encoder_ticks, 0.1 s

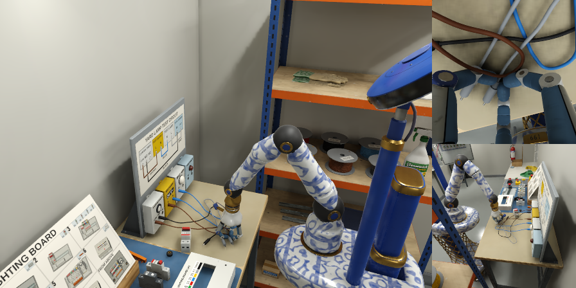R joints -27 27 -24 127 22 30 129, 421 39 1, 1 0 -100, -80 -60 -1, 6, tips 0 -19 133, 7 3 134, -6 3 134. Torso joints 522. Base. Camera 119 1094 1013, 30 -84 -46, -94 -34 1
1744,2359,1779,3489,2303,2384,3512,6,0,-19,133,7,3,134,-6,3,134,522,0,0,2048

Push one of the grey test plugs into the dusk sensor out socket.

1744,2361,1779,3488,2304,2384,3512,0,0,-19,133,1,1,133,0,0,133,522,0,0,2048
